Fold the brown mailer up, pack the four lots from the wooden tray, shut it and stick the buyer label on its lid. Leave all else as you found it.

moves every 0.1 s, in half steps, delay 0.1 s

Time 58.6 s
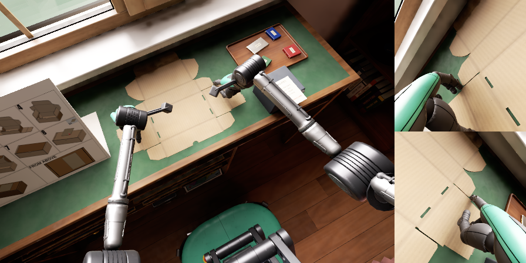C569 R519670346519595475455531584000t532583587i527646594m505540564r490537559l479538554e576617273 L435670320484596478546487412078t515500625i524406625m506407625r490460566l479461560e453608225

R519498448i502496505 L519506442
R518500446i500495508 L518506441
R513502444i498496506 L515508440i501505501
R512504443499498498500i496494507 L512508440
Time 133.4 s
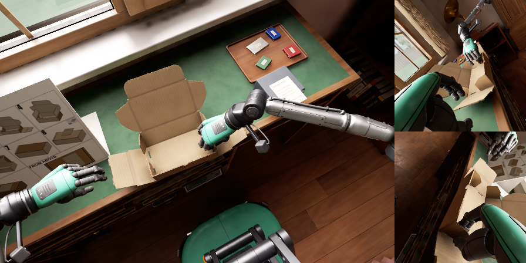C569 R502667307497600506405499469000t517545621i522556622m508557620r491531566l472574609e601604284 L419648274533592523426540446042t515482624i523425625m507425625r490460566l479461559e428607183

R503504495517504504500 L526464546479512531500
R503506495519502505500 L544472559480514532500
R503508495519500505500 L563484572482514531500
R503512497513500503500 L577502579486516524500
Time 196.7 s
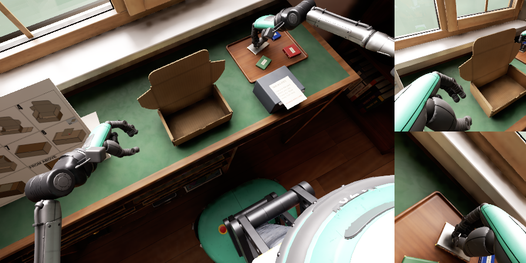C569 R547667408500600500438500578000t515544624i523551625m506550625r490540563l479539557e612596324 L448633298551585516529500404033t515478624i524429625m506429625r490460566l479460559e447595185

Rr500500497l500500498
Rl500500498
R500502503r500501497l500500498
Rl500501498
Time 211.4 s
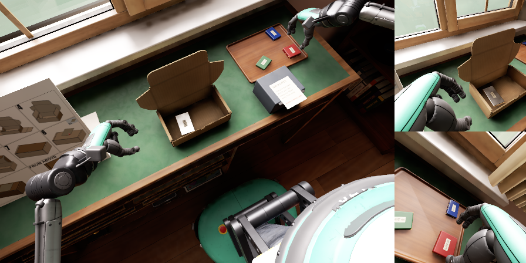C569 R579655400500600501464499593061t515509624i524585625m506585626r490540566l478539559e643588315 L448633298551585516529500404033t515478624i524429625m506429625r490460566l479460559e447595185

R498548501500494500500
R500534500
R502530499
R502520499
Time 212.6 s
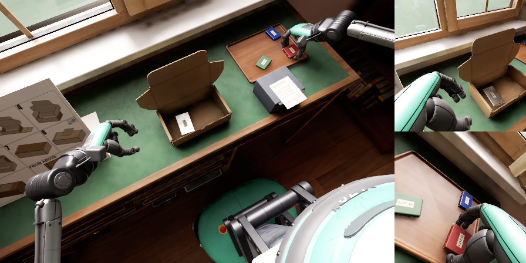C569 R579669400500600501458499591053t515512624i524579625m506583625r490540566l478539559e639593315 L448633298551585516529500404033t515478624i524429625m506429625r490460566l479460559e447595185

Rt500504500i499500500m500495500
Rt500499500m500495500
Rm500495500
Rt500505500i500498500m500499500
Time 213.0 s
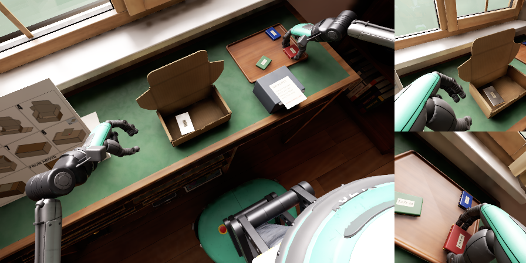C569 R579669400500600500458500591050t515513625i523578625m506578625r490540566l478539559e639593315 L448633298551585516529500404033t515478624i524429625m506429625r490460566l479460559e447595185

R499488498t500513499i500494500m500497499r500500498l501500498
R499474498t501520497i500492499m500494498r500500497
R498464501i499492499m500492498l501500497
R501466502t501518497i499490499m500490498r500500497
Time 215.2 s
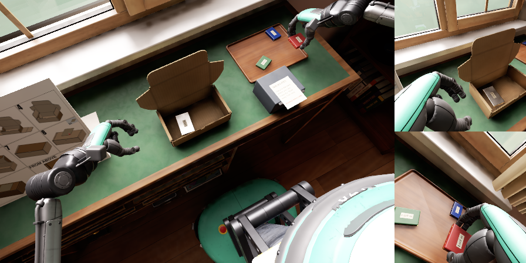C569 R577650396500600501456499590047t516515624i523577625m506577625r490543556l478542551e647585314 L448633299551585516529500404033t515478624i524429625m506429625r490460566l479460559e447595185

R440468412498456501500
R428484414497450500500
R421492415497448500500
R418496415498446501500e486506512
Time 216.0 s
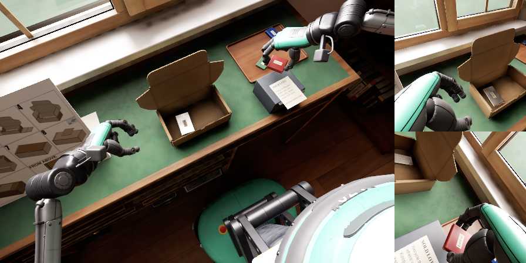C569 R551641362500600501410500544047t516515624i523577625m506577625r490543556l478542551e648583314 L448633298551585516529500404033t515478624i524429625m506429625r490460566l479460559e447595185

R415498423500448500500
R408504431498450501500
R403506440498452501500
R401510444497454500500
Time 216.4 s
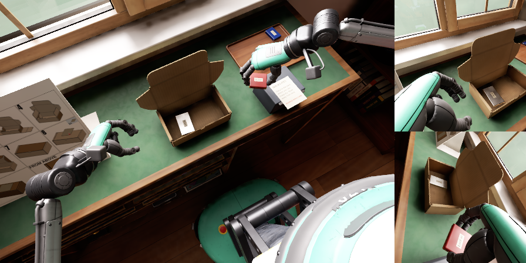C569 R531642345500600500400500505047t516515624i523577625m506577625r490543556l478542551e633592320 L448633298551585516529500404033t515478624i524429625m506429625r490460566l479460559e447595185

R399510449500456500500
R397516458500464500500t500518497
R396526472500476500500
R395534484500484500500e393516506
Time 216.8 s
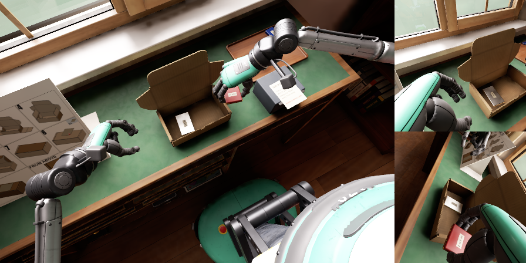C569 R514644336500600500402500480047t516515624i523577625m506577625r490543556l478542551e618597323 L448633298551585516529500404033t515478624i524429625m506429625r490460566l479460559e447595185

R404542492501488502500e401512500
R436568499501490502500
R474590503501492502500
R498578504
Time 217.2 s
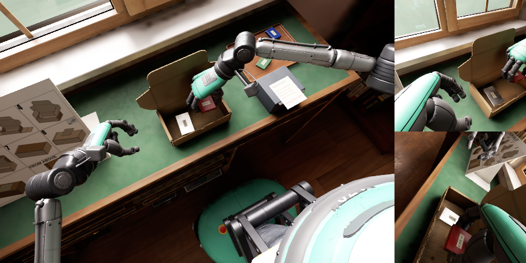C569 R495653334501600500405501469047t515515624i523577625m506577625r490543556l478542551e598600323 L448633298551585516529500404033t515478624i524429625m506429625r490460566l479460559e447595185

R504548505
R501528502
R503526500
R500524500
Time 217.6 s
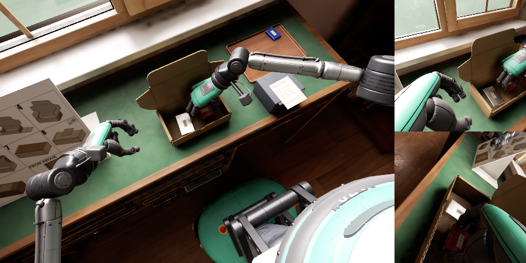C569 R495665334500600500405500468047t515515624i523577625m506577625r490543556l478542551e595603320 L448633298551585516529500404033t515478624i524429625m506429625r490460566l479460559e447595185

R501522502
R500514500
hold
hold
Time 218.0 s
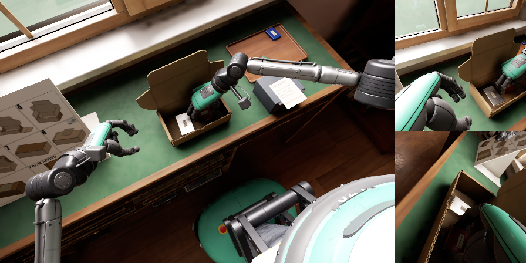C569 R495669334500600501405500468047t515515624i523576625m507577625r490543556l478542551e594605319 L448633298551585516529500404033t515478624i524429625m506429625r490460566l479460559e447595185

Rt501514498i500493499m500494498
Rt500505500i500498500m500498500
R500498500t500499500i500501500m500501500
R502490499t500499500i500502500m500501500
R502454499t500499500i500502500m500502500
R505414496t500498500i500502500m500502500
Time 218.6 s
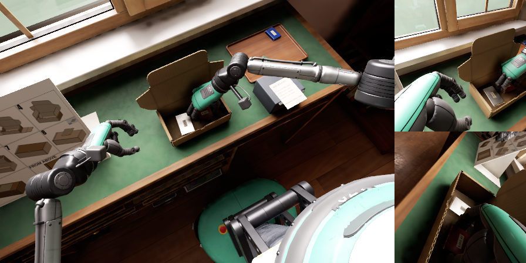C569 R495668334500600501405500468051t515513625i524578625m507579625r490543556l478542551e595605319 L448633298551585516529500404033t515478624i524429625m506429625r490460566l479460559e447595185

R520400499498502501500t500495500i500505500m500506500r500499501l500499501
R541412499498506501500i500506500m500506500r500499502e556470523
R572432505499510498500i500505500r500498506l500499504
R592446507499516498500t500499500r500499504l501497505
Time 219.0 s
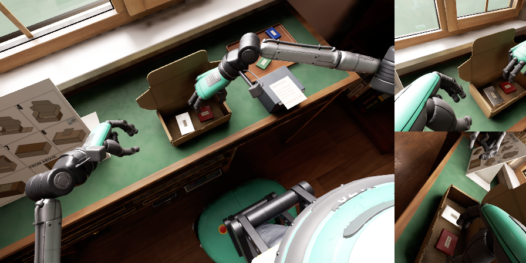C569 R502648334499600501404500471062t515508625i524585625m507585625r490542559l478541552e607598324 L448633298551585516529500404033t515478624i524429625m506429625r490460566l479460559e447595185

R597464516499528498500r500499507l501499506
R587476523500540500500r500499505
R575486531499550498500r500499503l500501503
R569490536499556498500r500500501l500500502
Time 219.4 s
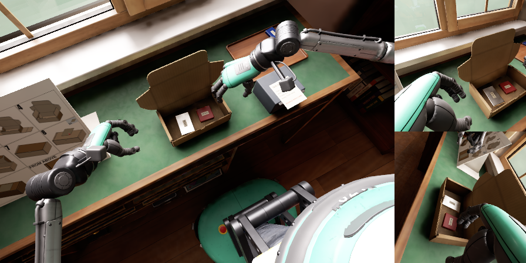C569 R518643338499600501400500492063t515508625i524585625m507585625r490540565l479539558e622595322 L448633298551585516529500404033t515478624i524429625m506429625r490460566l479460559e447595185

R568492537500558500500
R568492537500560500500
R566494536500560500500
R562494540500560500500
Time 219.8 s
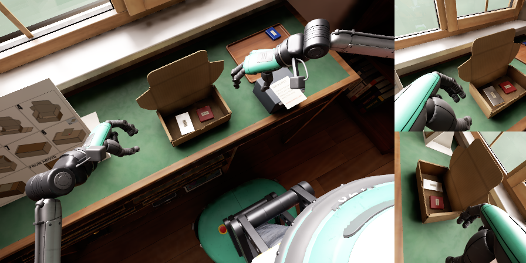C569 R532641345499600500405499532063t515508625i524585625m507585625r490540566l478539560e636592318 L448633298551585516529500404033t515478624i524429625m506429625r490460566l479460559e447595185

R550498550498560504500
R536500564499560508500
R528504571498560510500
R526504572499558511500
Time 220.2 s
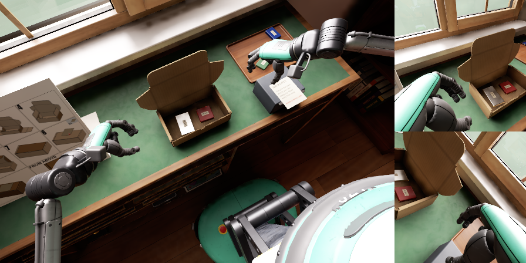C569 R541641356495600500426496567063t515508625i524585625m507585625r490540566l478539560e643590314 L448633298551585516529500404033t515478624i524429625m506429625r490460566l479460559e447595185

R527504569499558511500
R527504569499558511500
R527504569499560511500e483516501
R525504570499560511500
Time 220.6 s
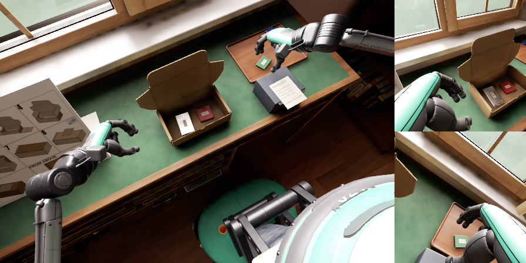C569 R546642370487599501459493591063t515508625i524585625m507585625r490540566l478539560e642593313 L448633298551585516529500404033t515478624i524429625m506429625r490460566l479460559e447595185

R525502570499560511500
R525504568499558511500
R525504568499558511500
R525504568499560511500
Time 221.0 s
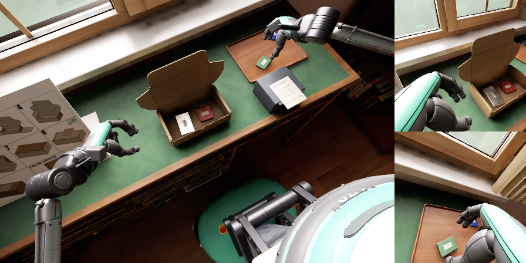C569 R551643384481598506499493600063t515508625i524585625m507585625r490540566l478539560e637597314 L448633298551585516529500404033t515478624i524429625m506429625r490460566l479460559e447595185

R524502569499560511500
R524502569499560511500
R524504569499558511500e444508521
R524506569499558511500
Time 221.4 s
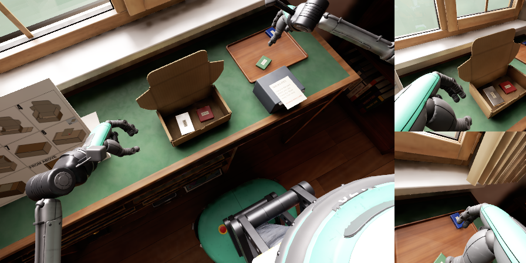C569 R555643399476596514540497592063t515508625i524585625m507585625r490540566l478539560e627601316 L448633298551585516529500404033t515478624i524429625m506429625r490460566l479460559e447595185

R526520572501558507500
R528536573501558504500
R525550570501554502500
R522552567501548502500
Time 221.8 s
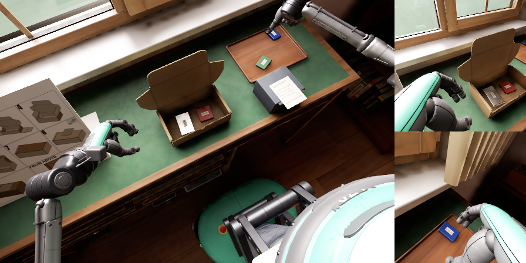C569 R561648413478595522573500569063t515508625i524585625m507585625r490540566l478539560e613602320 L448633298551585516529500404033t515478624i524429625m506429625r490460566l479460559e447595185

R518544550502536499500
R511522525502520499500
R502506506
hold
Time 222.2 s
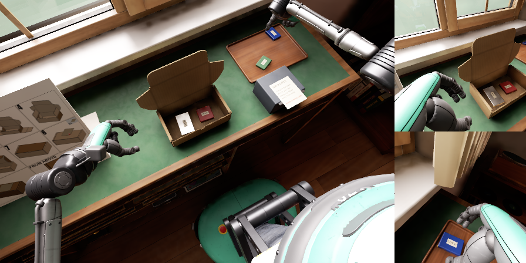C569 R564656422483595527585500552063t515508625i524585625m507585625r490540566l478539560e597598324 L448634299551585516529500404033t515478624i524429625m506429625r490460566l479460559e447595185

hold
R498524504502500496500t500501500i500498500m500498500
R496548508504500492500t500502500
R495554504t501508500i500496500m500496500r500500499l501500498
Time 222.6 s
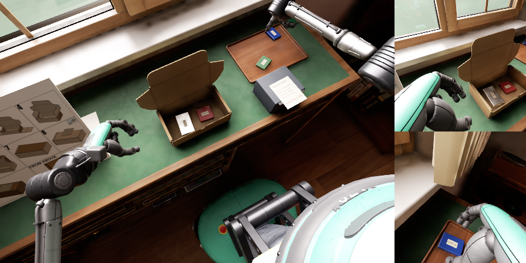C569 R564659422485595527585498552061t515508625i524585625m507584625r490540566l478539560e595597324 L448633298551585516529500404033t515478624i524429625m506429625r490460566l479460559e447595185

R498540501t500501500i500499500m500499500r500500501l501500500
R500532500t500499500m500501500r500500501
R500528500t500498500i500501500l500500501
R502518499
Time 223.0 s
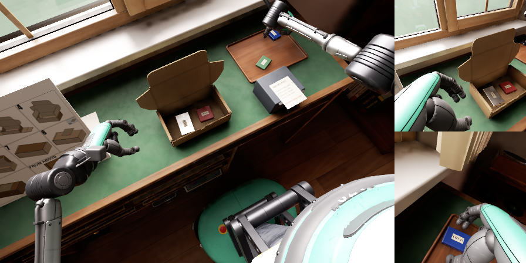C569 R564667423487595528585496552057t515510625i524583625m507583625r490540566l479539560e587596324 L448633298551585516529500404033t515478624i524429625m506429625r490460566l479460559e447595185

R500506500
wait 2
Rt500503500i500497500m500497500
Rt500505500i500495500m500495500
Ri500495500m500495500
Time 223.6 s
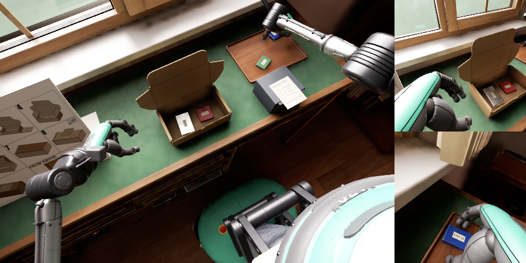C569 R564668423487595528585496552057t515510625i524582625m507583625r490540566l479539560e584594324 L448633298551585516529500404033t515478624i524429625m506429625r490460566l479460559e447595185

Ri500495500m500495500
Rt499504500i500495500m500495500
Rt499504500i500495500m500495500
Rt499505500i500495500m500495500
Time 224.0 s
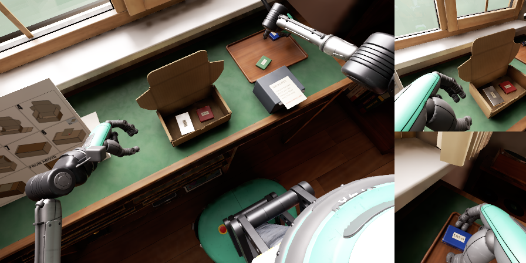C569 R564668423487595529585496552047t516514625i524576625m507577625r490540566l479539560e584594324 L448633298551585516529500404033t515478624i524429625m506429625r490460566l479460559e447595185

Ri500495500m500495500
Rt500505500i500495500m500495500
Rt500506500i500495500m499495500
Rt500506500i500495500m499495500
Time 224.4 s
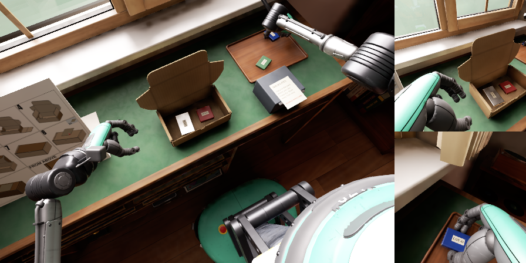C569 R564668423487595529585496552037t515518625i524570625m507571625r490540566l479539560e584594324 L448633298551585516529500404033t515478624i524429625m506429625r490460566l479460559e447595185

Rt500502500i500499500m500499500
R500502497t500508498i499497499m500497499r500500499l500500499
R499490498500502500500t501515497i499493498m500494498r500500497l500500497
R500478500t501519495i499491497m499492497
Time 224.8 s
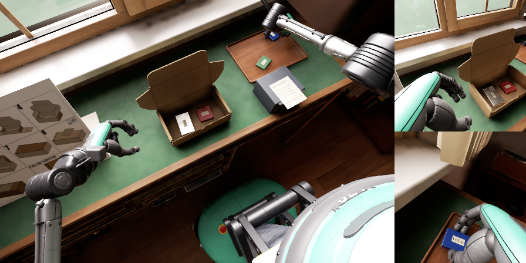C569 R564668423487595529585496552034t515520625i524568626m507570625r490540566l479539559e584595324 L448633298551585516529500404033t515478624i524429625m506429625r490460566l479460559e447595185

R501468502t501518496r500500497l501500497
R502468499t500512498i499497500m500491497r500500497
R500478500t500511498l501501498
Rr500500497l500500498
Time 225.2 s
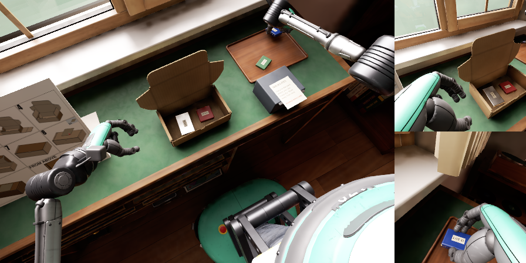C569 R564662423487595529586496551030t516522624i523565625m506571626r491540562l479539556e589596324 L448633298551585516529500404033t515478624i524429625m506429625r490460566l479460559e447595185

Ri500497499l500500498
R500500500r500500497l500500498
hold
R504502492500494500500r499501498l500501498
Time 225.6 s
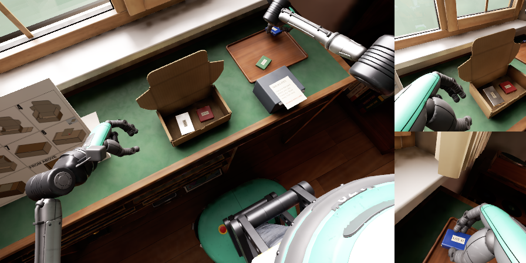C569 R564662423487595529586496551030t516522624i524565625m507570626r491540558l479540553e590596324 L448633298551585516529500404033t515478624i524429625m506429625r490460566l479460559e447595185

R508506475500482500500
R513508463500472500500e596542477
R513506460500468500500t500513498m499490497r500501499l500501499e597532476
R510502463500468500500t500514497i499496499m499489496
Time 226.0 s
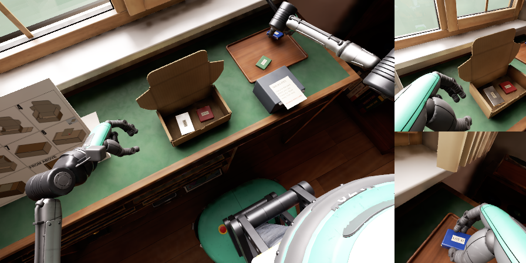C569 R565663418484595527578495562030t516522624i524565625m507570626r490541557l479541551e600602321 L448633298551585516529500404033t515478624i524429625m506429625r490460566l479460559e447595185

R509502464498468501500t500516496i499495499r500502499
R510500465498468501500t500517496m500488496
R511502467500468500500t500515497m500489497
R510506471500472500500t499513497i500496499m500490497
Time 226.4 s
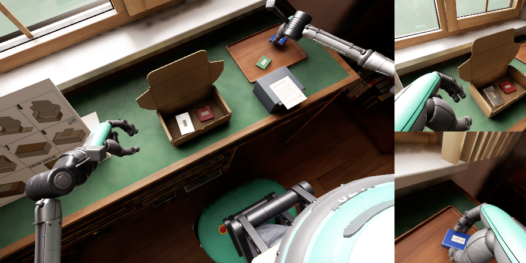C569 R567664411479595523563496577030t516522624i523565625m506570625r490543556l478542551e616605317 L448633298551585516529500404033t515478624i524429625m506429625r490460566l479460559e447595185

R505512481498482501500t499515497m500489496
R501516489498492501500t499511497i500497499m500490496
R500516494500496500500
R499514496500496500500
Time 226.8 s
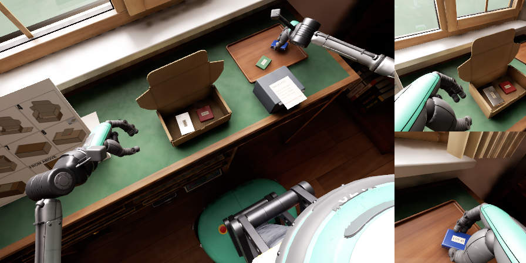C569 R568666407476595520554496584030t515522624i524564625m506570625r490543556l478542551e623605314 L448633298551585516529500404033t515478624i524429625m506429625r490460566l479460559e447595185

R500508497t500513498i500498500m500491497
Rt500514498
Rt500516497i499496499m500490496
Rt500517496i499495499m499488496
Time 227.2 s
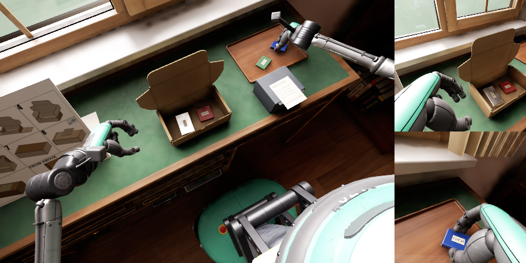C569 R568667407476595520553495585030t515522624i524564625m506570626r490543556l478542551e624606314 L448633298551585516529500404033t515478624i524429625m506429625r490460566l479460559e447595185

R500500500500500500500
Rt501517496
Rm500488495
hold
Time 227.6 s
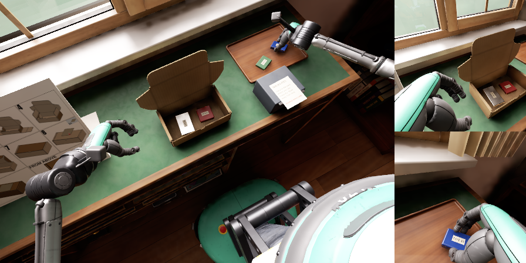C569 R568667407475595521553495585030t515522624i524564625m506570626r490543556l478542551e624606313 L448633298551585516529500404033t515478624i524429625m506429625r490460566l479460559e447595185

R500500500
hold
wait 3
R500500500500500500500t500508498i500498499m500494498
Rt500499500i500501500m500500501
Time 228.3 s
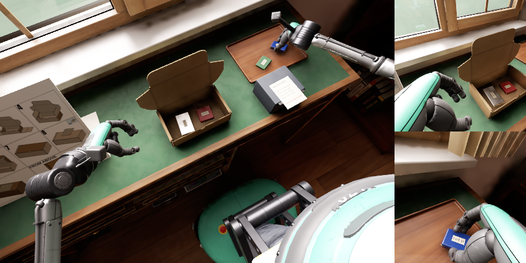C569 R568667407475595521553495585030t515522624i524564625m506570626r490543556l478542551e624606314 L448633298551585516529500404033t515478624i524429625m506429625r490460566l479460559e447595185

Rm500501500
Rt500499500i500502500m500502499
Rt500498500i500503500m500502499
Rt500497500i500504500m500503500
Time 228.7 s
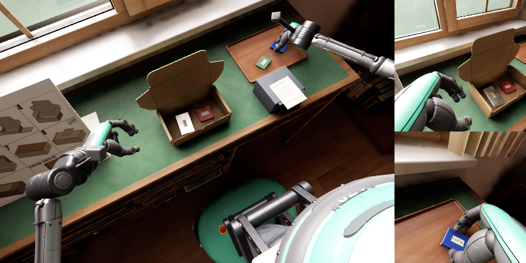C569 R568667407475595521553495585034t515520624i524566625m506573625r490543556l478542551e624606313 L448633298551585516529500404033t515478624i524429625m506429625r490460566l479460559e447595185

Rt500492500i500512500m500508500r500498503l500499501
Rt500492500i500514500m500509500r500498507l501498505
Rt500495500r500500505l500499504
Rr500500502l500499503
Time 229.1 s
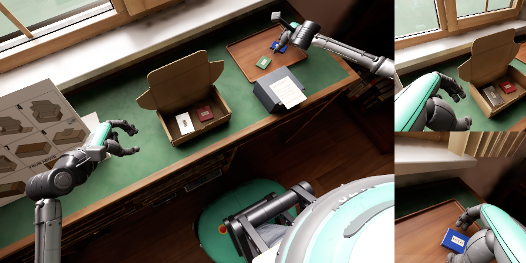C569 R568667407475595521553495585052t515512624i524579625m506581625r490541561l479540554e624606314 L448633298551585516529500404033t515478624i524429625m506429625r490460566l479460559e447595185

Rr500500502l500500502
hold
Rr500500502l500500502
Rr500500502
R500502500495500494500l500500502
R498506501487500485500r500500502
R495508504482500479500r500499501l501500501
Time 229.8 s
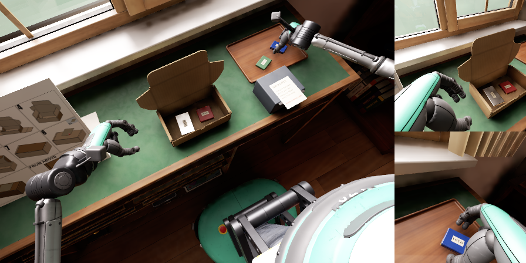C569 R568667407477595520553495585055t515512624i524582625m506582625r490541565l478540558e624606314 L448633298551585516529500404033t515478624i524429625m506429625r490460566l479460559e447595185

R495506504479500475500r500499501
R496504501479500475500l501499501
R496502501481500477500
R497502500486498483500
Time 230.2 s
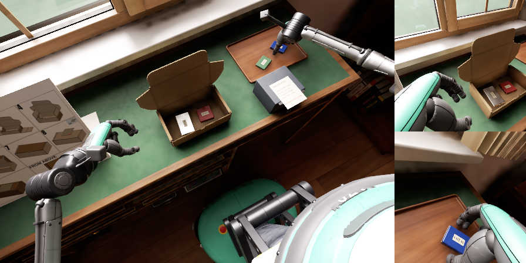C569 R568669407492599507552498585055t515512624i524582625m506582625r490540566l479539559e614604318 L448633298551585516529500404033t515478624i524429625m506429625r490460566l479460559e447595185

R500502500492500491500m500499500
R500500500497500497500
R500500500
hold
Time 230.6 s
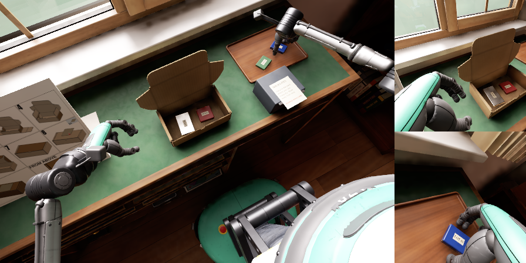C569 R568669407500600500552500586055t515512624i524582625m506582625r490540566l479539560e609603320 L448633298551585516529500404033t515478624i524429625m506429625r490460566l479460559e447595185

Rt500503500i500497500m500497500
R499500498500502500500t500505500i500495500m500495500
R496500498500504500500i500495500m500495500
R495500497500504500500t500505500i500495500m500495500
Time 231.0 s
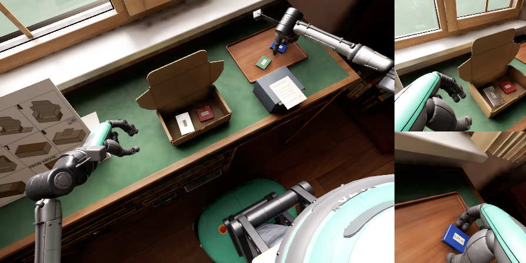C569 R568669407500600500552500585049t515514624i524578625m506578625r490540566l479539560e609603320 L448633298551585516529500404033t515478624i524429625m506429625r490460566l479460559e447595185

R496500498500504500500t501504500i500496500m500495500
Rt501504500i500496500m500495500
Rt501504500i500496500m500495500
Rt500504500i500496500m500495500
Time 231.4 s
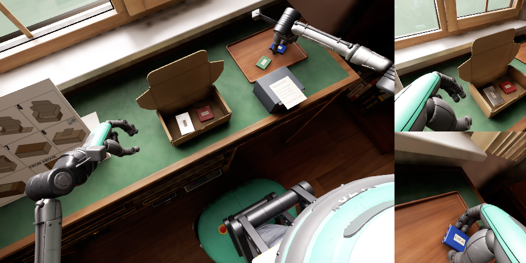C569 R567669406500600500554500584039t515519624i524573625m506572625r490540566l479539560e608603320 L448633298551585516529500404033t515478624i524429625m506429625r490460566l479460559e447595185

Rt500505500i500496500m500495500
Rt500500499i500496500m500500499
Rt500505499i500499500m500498499
Rt501512498i499497499m500495498r500500498l500500498
R499498498t502519497i499494499m500492498r500500497
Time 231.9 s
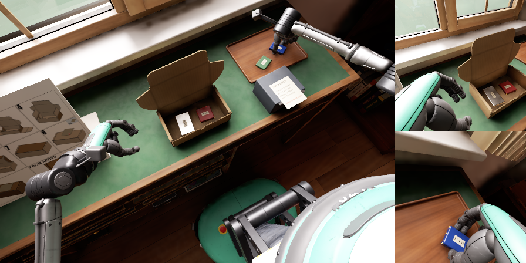C569 R567669406500600500554500584035t515519624i524569625m506570625r490540566l479539560e608603320 L448633298551585516529500404033t515478624i524429625m506429625r490460566l479460559e447595185

R499486498t502518496i499493498m500492497r500500497l501500497
R500474500t501518496i499492498m499490497r500500497
R501466502i499491498r500500497l501501497
R500470500r500500497
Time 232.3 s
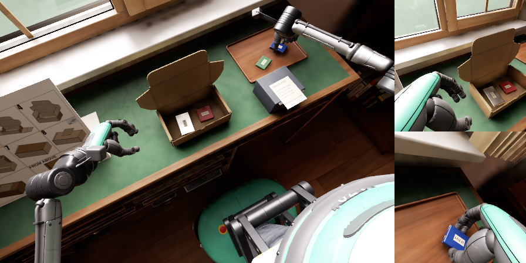C569 R567666406500600500554500584033t515522624i524570625m507570625r490540563l479539557e609603320 L448633298551585516529500404033t515478624i524429625m506429625r490460566l479460559e447595185

R499480498r500500497l500500498
Rr500500497l500500498
hold
hold
